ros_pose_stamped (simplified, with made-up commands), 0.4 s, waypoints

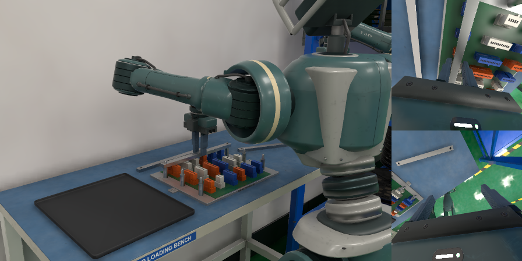R 363 -357 272, -1 0 -100, -12 -99 0, 110. L 432 133 62, 0 0 -100, -97 -26 0, 26. Base. Camera -597 690 483, 85 -45 -29, -46 -89 1
right_pose: {position: {x: 0.3627, y: -0.3568, z: 0.2716}, orientation: {x: 0.998, y: -0.063, z: -0.003, w: 0.001}}
right_gripper: {position: 0.1100}
left_pose: {position: {x: 0.4322, y: 0.1326, z: 0.0624}, orientation: {x: -0.793, y: 0.609, z: -0.001, w: 0.000}}
left_gripper: {position: 0.0257}
base: {forward: 0.0000, left: 0.0000, turn_left: 0.000}

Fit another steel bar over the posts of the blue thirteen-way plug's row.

right_pose: {position: {x: 0.3625, y: -0.3566, z: 0.2716}, orientation: {x: 0.998, y: -0.063, z: -0.003, w: 0.001}}
left_pose: {position: {x: 0.4539, y: 0.1426, z: 0.0866}, orientation: {x: -0.796, y: 0.605, z: 0.000, w: -0.002}}
left_gripper: {position: 0.0317}
